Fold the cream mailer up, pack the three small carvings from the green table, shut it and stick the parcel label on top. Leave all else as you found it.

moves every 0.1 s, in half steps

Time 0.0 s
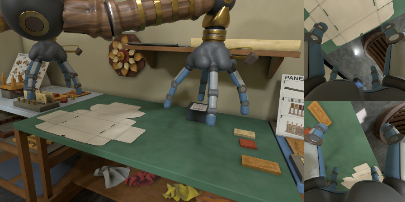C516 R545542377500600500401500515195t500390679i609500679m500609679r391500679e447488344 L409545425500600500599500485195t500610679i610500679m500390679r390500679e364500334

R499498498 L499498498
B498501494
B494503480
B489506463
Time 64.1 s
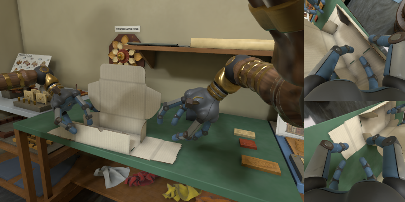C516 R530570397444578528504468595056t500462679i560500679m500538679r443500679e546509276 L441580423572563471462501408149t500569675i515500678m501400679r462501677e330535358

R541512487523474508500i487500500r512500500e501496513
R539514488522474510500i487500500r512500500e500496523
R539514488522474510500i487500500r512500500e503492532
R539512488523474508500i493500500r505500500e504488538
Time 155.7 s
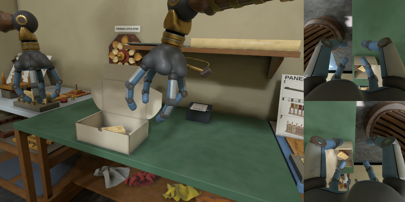C516 R505544376477597508410482461098t500441679i560500679m500559679r441500679e584464286 L393554427513599494462511592068t500544679i543500679m500456679r457500678e287484389

R495494488 B449500504
B453499504
B464499503
B480500502
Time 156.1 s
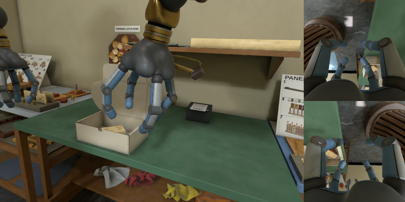C516 R496542357478597509410483460098t500441679i560500679m500559679r441500679e576464270 L383553407513599495461510592068t500544679i543500679m500456679r457500678e278484369

hold
hold
hold
hold
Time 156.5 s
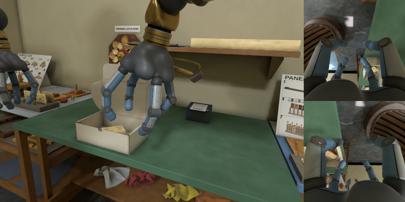C516 R496544358477597508410482460098t500441679i560500679m500559679r441500679e575464270 L383554407513599494461510592068t500544679i543500679m500456679r457500678e278484369

hold
hold
hold
hold
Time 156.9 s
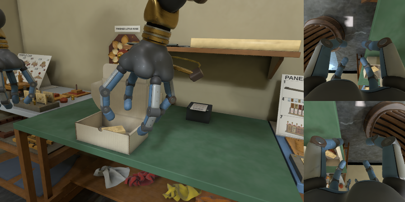C516 R495543356477597509410482460098t500441679i560500679m500559679r441500679e575464269 L382553405513599495461510592068t500544679i543500679m500456679r457500678e277484368

hold
hold
R508492517t500506500i494500500m500494500r506500500 L518488511501500498500t500499500i497500499m500503499r501500500
R517488536t500511500i489500500m500488500r512500500 L536478527499500496500t500496499i492500498m500507498r506500499
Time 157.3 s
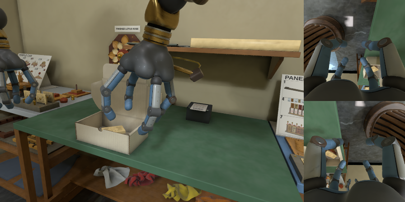C516 R496543358477597509410482460095t500443679i558500679m500558679r442500679e575464270 L384553407514599495461510592068t500543679i543500679m500456679r457500678e278484369

R526484557501500502500t500512500i488500500m500487500r513500500 L555472542497500495500t500499500i498500499m500502499r501500500
R531482573t500511500i488500500m500488500r512500500 L568466554497502495500t500496499i495500499m500505499r505500499
R532480578501502502500t500503499i496500499m500495499r505500499 L573462558498502493500t500500501i503500501m500498501r499500501
R533478576501502502500t500506498i491500497m500491497r509500497e494486550 L571460557498500493500
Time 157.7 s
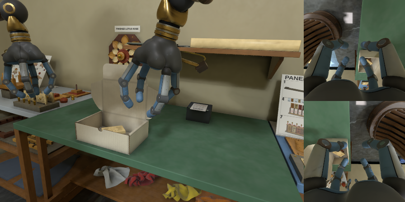C516 R502539373476597509410481460067t500456679i545500679m500543679r456500679e574462279 L398546418517598492463514592060t500540678i538500678m500461678r461500678e290482382

R531476573t500500501i499500500m500499500r501500500e495484548 L572460555498500491500
R531476575503502503500t500503500i496500500m500496499r504500499e490492551 L572460555498500491500t500501500
R533478576t500505498i493500498m500493498r507500498e487494553 L571460557498500491500
R532478578t500501500i501500501m500501501r499500501e486490556 L571462557498500493500
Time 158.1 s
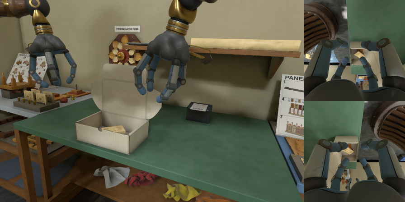C516 R509534391473596509410479461058t500460678i540500677m500538677r462500677e573459290 L414537431523597489464519591064t500542679i541500679m500458679r459500679e304479394

R528482577502500501500t500498501i502500501e483492560 L571468557500500494500
R525488580e478498562 L569474557500500494500
R517494580502502501500e476496564 L565486558
R509502577e470500569 L559498556501500496500
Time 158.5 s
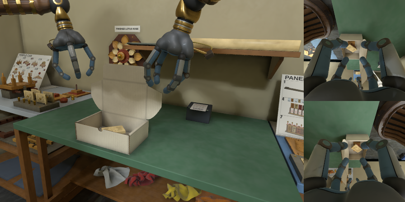C516 R515532408472596509411478461063t500458679i541500678m500541679r459500679e568458303 L429532445526596487465522591064t500542679i541500679m500458679r459500679e319474404

R504506568e471502560 L549504547
R500506552 L537504537
R499502527 L520502518
R498498506
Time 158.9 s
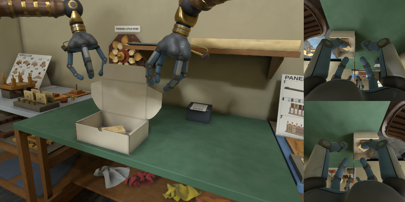C516 R515533420472596509410478461063t500458679i541500678m500541679r459500679e563458313 L438533453526596487465522591064t500542679i541500679m500458679r459500679e330472407

L497498497
hold
hold
hold
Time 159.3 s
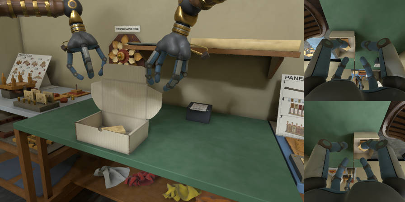C516 R515533420473596510410479461063t500458679i541500678m500541679r459500679e563458312 L437533453527596488465521591064t500542679i541500679m500458679r459500679e329473407

R498500499
R498500499
hold
hold
